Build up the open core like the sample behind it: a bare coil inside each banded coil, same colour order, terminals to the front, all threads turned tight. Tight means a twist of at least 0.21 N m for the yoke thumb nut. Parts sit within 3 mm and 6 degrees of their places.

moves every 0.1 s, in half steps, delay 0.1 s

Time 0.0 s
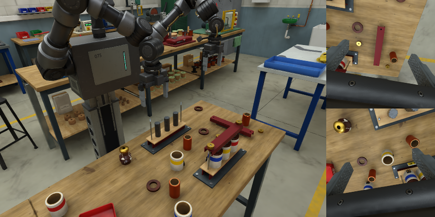C530 R487599444500600500575500566110e428496440 L561589516500600500575500566110e539504573

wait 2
L500498503500502500500
L503496506497504500500
L506494511497506500500
L508494517494508500500
L510492521494512500500e493502533
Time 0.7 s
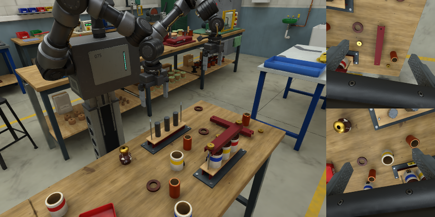C530 R487599444500600500575500566110e428496440 L562588517500600499577501564110e539504575

L511490525492516500500e490502541
L510488530490518499500e489504545
L510490533489520500500e489510554
L510492535486524500500e487514558
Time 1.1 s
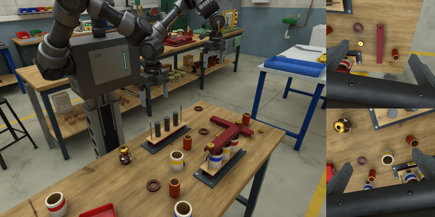C530 R487599444500600500575500566110e428496440 L564586521500600494582504556110e538505583

L511492537484528499500e487520561
L511494537483532497500e487526566
L510498538480534497500e487532566
L507502535479536496500e487536569
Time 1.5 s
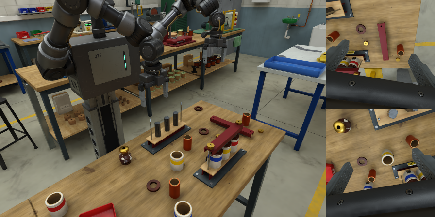C530 R487599444500600500575500566110e428496440 L566585527499599485590508543110e535509595

L504506533477540494500e489544568
L501510527476546493500e490552566
L497514520472550491500e493560564
L494518511469554489500
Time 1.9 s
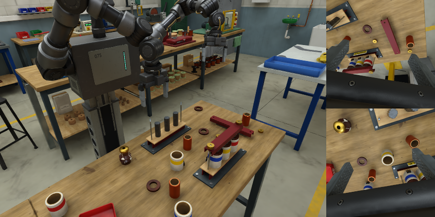C530 R487599444500600500575500566110e428496440 L567586535495595469599509513110e533517608

L492522503467556484500
L489524494466560483500
L486522483462564479500
L482522470460568474500e514586525
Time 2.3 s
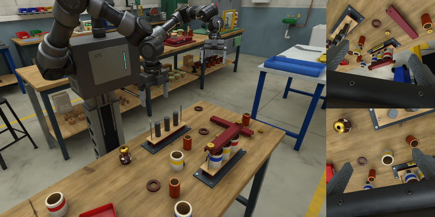C530 R487599444500600500575500566110e428496440 L566590536489587452597499475110e533531619

L477520458459568470500e520588514
L475518446458570466500e527588501
L470514436453574462500e530584490
L468508428453574459500e537580477
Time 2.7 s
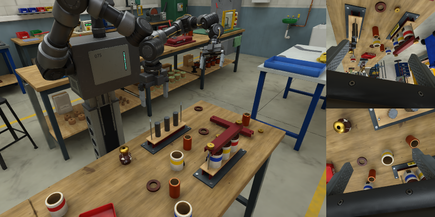C530 R487599444500600500575500566110e428496440 L562594529478575437574470439110e536548622

L463504421452576455500e541570465
L462502419452574452500e543560455
L461504418453574450500e543554446
L458510418455574449500e545544435
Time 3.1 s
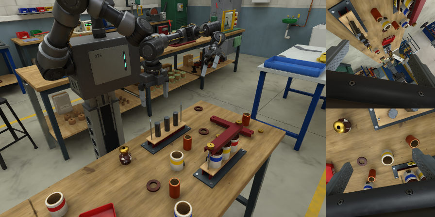C530 R487599444500600500575500566110e428496440 L555595514465562430525434429110e543562616

L459514419459572448500e550530425
L462520425463570449500e548512421
L465524431468570448500e547500414
L466526438470568448500e538490414
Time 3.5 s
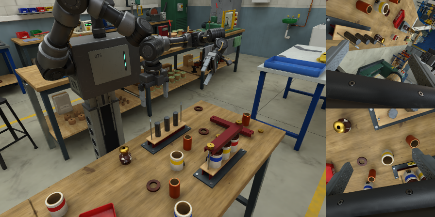C530 R487599444500600500575500566110e428496440 L548597501453557433475418448110e553568602

L469526443472568446500e537478415
L473524450475568446500e531468415
L480520458477568446500e526452418
L486516466482566448500e519444422
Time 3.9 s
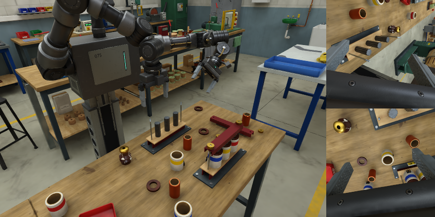C530 R487599444500600500575500566110e428496440 L542602489445563445432428486110e560565585

L494512475483566449500e510438425
L501508482485564450500e503432432
L510504487489562452500e499430436
L517500494492560455500e493428442
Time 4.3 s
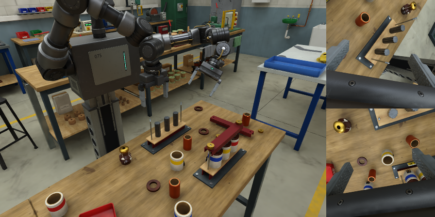C530 R487599444500600500575500566110e428496440 L540605482448576461415457529110e562553570

L523498500494558455500e487428448
L530494504497554458500e483426455
L535488510500550460500e479428462
L537482514503546463500e477432466
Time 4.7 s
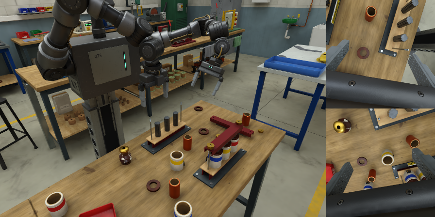C530 R487599444500600500575500566110e428496440 L544605482462590476427487567110e560539560

L538482518506544463500e475434472
L538480521507540467500e472436474
L540478523509534472500e473444479
L537476523509530475500e475450483
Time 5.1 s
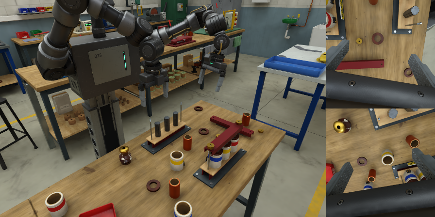C530 R487599444500600500575500566110e428496440 L552602485479597488448500586110e555526555

L532476521510526476500e475454486
L528478520509522480500e477460489
L524480518509518483500e480468491
L520482514507514487500e484474493
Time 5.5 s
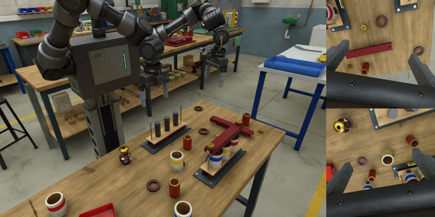C530 R487599444500600500575500566110e428496440 L558598488492600495463501593110e551518552

L514488511504510490500e487482496
L508492506503506494500
hold
hold
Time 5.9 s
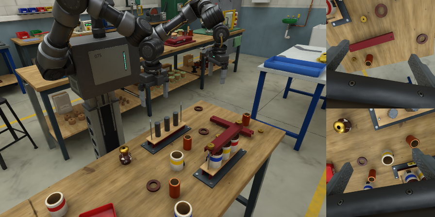C530 R487599444500600500575500566110e428496440 L561595491499600499472500596110e548514551

L500500500
hold
hold
B500500503
B501500516
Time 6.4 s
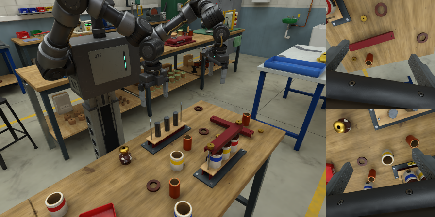C530 R487599444500600500575500566110e428496440 L562595491500600500472500596110e548514551

B503500534
L501500504 B504500548
R505500506 L504502507 B504500548
B503500537
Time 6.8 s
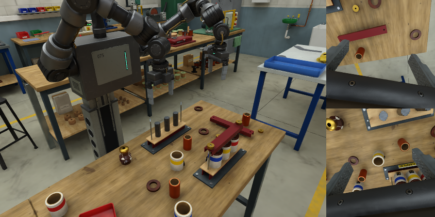C530 R495599451500600500568500573110e435496441 L565595506500600500463500593110e546514562

B502500518
R492498493 L494496492
hold
R495500494
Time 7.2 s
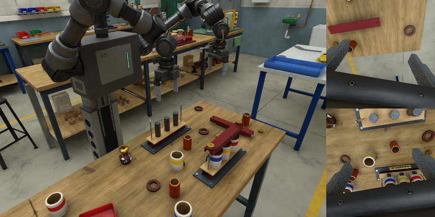C530 R500599455500600500564500577110e442496442 L567595514500600500458500591110e544514571

hold
hold
hold
hold
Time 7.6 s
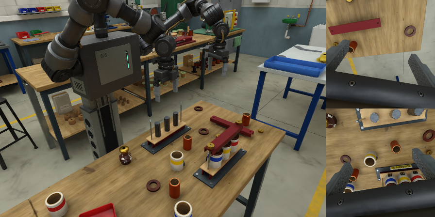C530 R500599455500600500565500576110e442496442 L567595513500600500459500591110e544514570

hold
hold
hold
R502516476500514500460 L483518477500500500460
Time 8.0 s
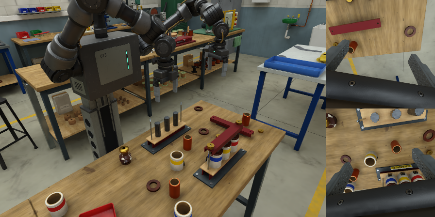C530 R499599455500600500565500576110e442496442 L566595513500600500459500591110e544514570

R504532445500530500460 L466538451500500500460
R506548414500546500460e515544429 L449556424500500500460
R507556398500554500465e516556417 L443560413500500500460
R506562396500558500500e513566406 L439564411500500500472
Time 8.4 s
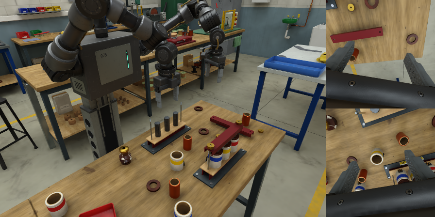C530 R500604447500600500576500565085e443500436 L561601506500600500458500591092e546516564

R507560398500558500500e508572410 L440564415
R508558402499558498500e505576412 L439564418
R506558401499556498500e502582419 L439562418
R505558399500556500500e500582426 L440560415
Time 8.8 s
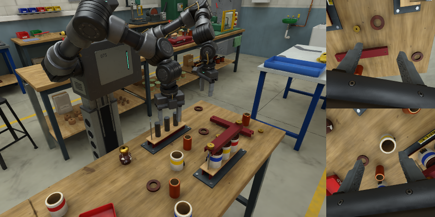C530 R502617425500600500596500527064e445514418 L548615487500600500458500591064e547521547

R507560398500556500500e500584436 L440562415
R507560398498558501500e501586444 L441562417
R506560401497556500500e503586453 L441564417
R508560402497556500500 L442566418
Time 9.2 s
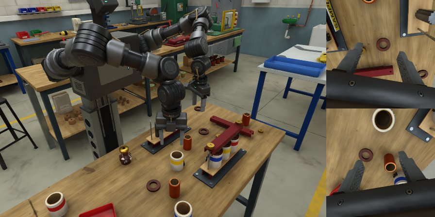C530 R503629405500600501599500488064e445530405 L537627471500600500458500591064e545529529

R507562408499552498500e508580474 L445568422
R506562421500546500500e510578483 L451568430
R504562438500536500500 L459568441
R503556460499522498500 L473560463
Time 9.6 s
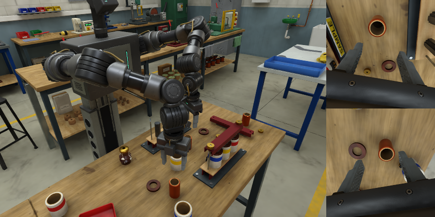C530 R504640388500600501590501456064e446546399 L527640456500600500458500591064e539539511

R503546480497512500500 L484550482
R501526494 L495528496
hold
L501500502
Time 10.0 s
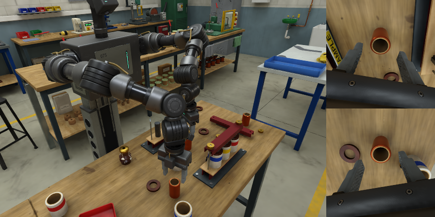C530 R504648384499600500586500449064e448555399 L524648452500600500458500591064e536547504

hold
hold
R501526502 L499528498
R501552502 L499552498
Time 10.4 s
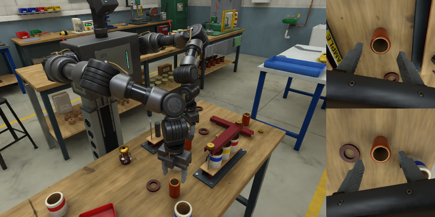C530 R504648384500600500586500449064e448554399 L524648452500600500458500591064e536547504

R501564502 L499564498
R500550497 L500550497
R500530500 L500528500
L500510503
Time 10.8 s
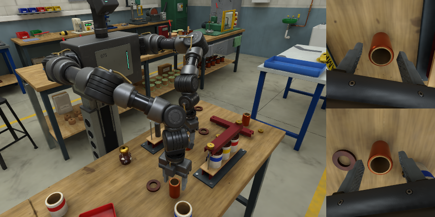C530 R505659384499600500586500449064e450561400 L524659452500600500459500591064e536554502

hold
R500498500502500499464 L500500503500500500465
L500500500
hold
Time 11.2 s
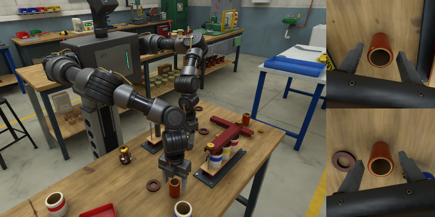C530 R505659384500600500586500449064e450563400 L524659452500600500459500591055e536555502

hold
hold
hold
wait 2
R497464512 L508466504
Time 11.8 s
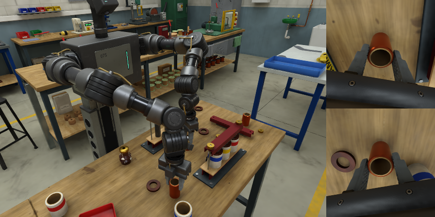C530 R505660384500600500586500449043e450563399 L524660452500600500459500591043e536555502

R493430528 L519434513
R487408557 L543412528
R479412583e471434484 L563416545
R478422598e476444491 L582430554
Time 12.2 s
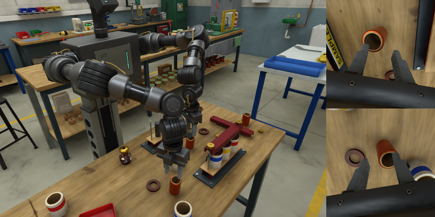C530 R503648391500600500586500449043e447554397 L529648455500600500459500591043e538548506

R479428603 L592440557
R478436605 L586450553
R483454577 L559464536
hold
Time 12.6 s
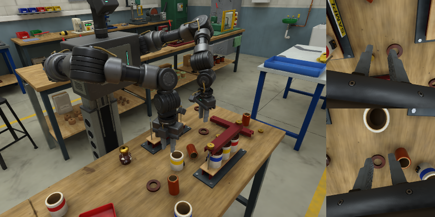C530 R499634410501600500586499450028e443543396 L546636465500600500458500591029e545539520

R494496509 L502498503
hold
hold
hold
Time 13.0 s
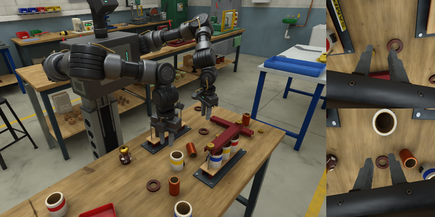C530 R498632413500600500586500449028e442541397 L547635466500600500459500591029e545537522

hold
R503504488500502500500 L486510488500478500535
R506510468500506500536 L474520472500454500500
R510516450500510500500 L466530461500440500500
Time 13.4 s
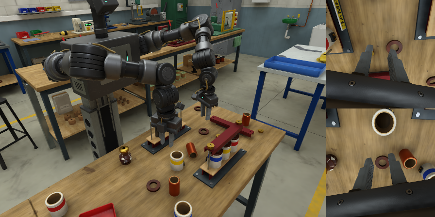C530 R498633413500600500586500449028e443542397 L546636466500600500455500589029e545538522

R513518443500510500500 L466530458500438500500
R514520442500512500500 L464530462500438500500
R514520442499512498500 L466528463500438500500
R514524442499512498500 L467528465500438500500
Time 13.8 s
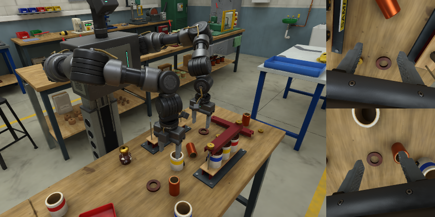C530 R501636402500600501583501444064e443545396 L540642459500600500423500564064e543545514

R513526443497510500500 L466528463500438500500
R511530447498508501500 L464528462500436500500
R511530457500508500500 L467528462500438500500
R509530471500506500500 L466528463500438500500
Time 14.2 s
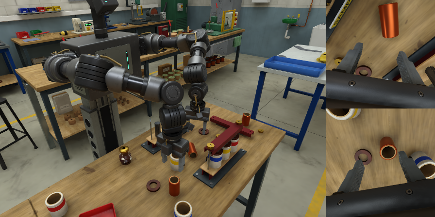C530 R503642390500600500578500437064e445550397 L532648451500600500403500522064e540552507

R506528481 L468526467500442500500
R502526489 L478520477499462498500
R499520496499502498500 L490512490
R500512500 L499504498500496500500
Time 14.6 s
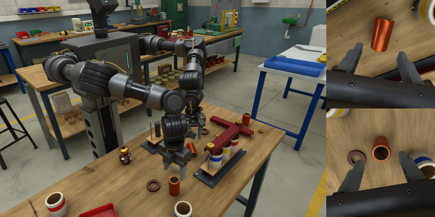C530 R504647387500600500577500436064e447555398 L527652445500600500400500492064e536559501

L501500502500500500500
hold
hold
hold
L500528500
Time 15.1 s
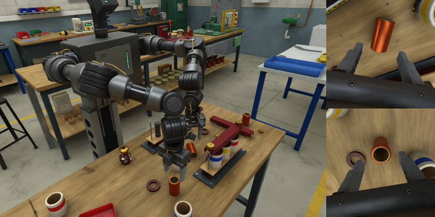C530 R504648387500600500576500435064e447556397 L527653445500600500400500490064e535560501

L500556500
L498574501
L499570498
L500560500
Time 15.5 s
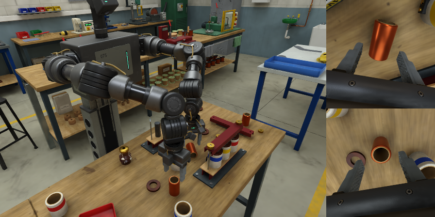C530 R504648387500600500576500435064e447556397 L527661445500600500400500490064e535566500

L500544500
L500524500
hold
hold
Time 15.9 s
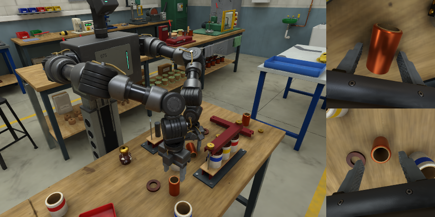C530 R504648387500600500576500435064e447556397 L527670445500600500400500490064e533572498

L498500501500500500465
hold
hold
hold
hold
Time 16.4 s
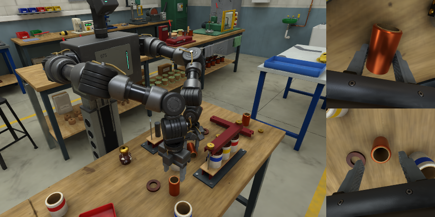C530 R504648387500600500576500435064e447556397 L527670445500600500400500490041e533572498

L500498500
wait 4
L500496500
hold
hold
hold
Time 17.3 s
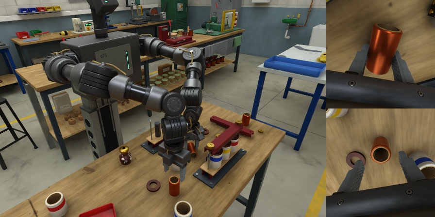C530 R504648387500600500576500435064e447556397 L527670445500600500400500490041e533572498

L500476500
L500452500
L500428500
L498424501
L498428501
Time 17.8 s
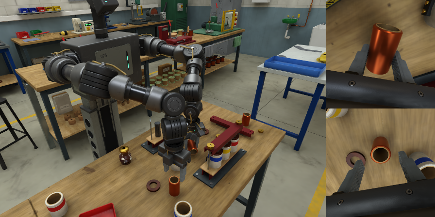C530 R504648387500600500576500435064e447556397 L527663445500600500400500490041e534567499

L498444501500496500500
L497466500500476500500
L493486498500452500500e499492498
L492498496500438500500e492490493
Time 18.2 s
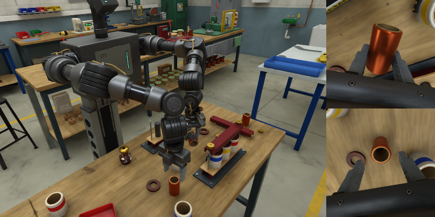C530 R504648387500600500576500435064e447556397 L527653445500600500401500488041e536560501

L492500496500436500500e492494493
L490498497500434500500e499504498
L492496499500434500500e499500498
L492498499500434500500
